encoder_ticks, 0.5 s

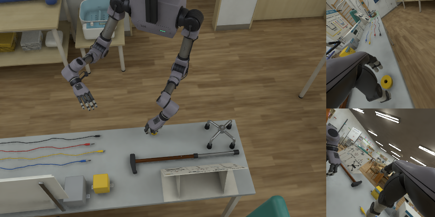R joints 18 20 104 73 -68 -44, 579 -191 257, 33 47 -82, 47 67 58, 96, tips 15 -12 123, 26 105 124, 5 106 125, -16 106 122, -40 102 103. L joints 8 -6 95 22 -78 -49, 487 153 40, 0 0 -100, -66 75 0, 66, tips 14 -6 124, 24 -87 125, 5 -87 126, -11 -40 66, -27 -38 59. Torso joints 477. Base. Camera 1405 524 1669, -55 -19 -82, -34 94 1
2257,2274,3228,2882,1270,1544,96,15,-12,123,26,105,124,5,106,125,-16,106,122,-40,102,103,2135,1978,3132,2294,1159,1486,66,14,-6,124,24,-87,125,5,-87,126,-11,-40,66,-27,-38,59,477,0,0,2048

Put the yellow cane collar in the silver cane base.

2257,2274,3229,2882,1270,1544,96,15,-12,123,26,105,124,5,106,125,-16,106,122,-40,102,103,2135,1985,3075,2305,1210,1465,49,15,-13,124,24,-77,125,5,-77,126,-11,-40,66,-27,-38,59,477,0,0,2048
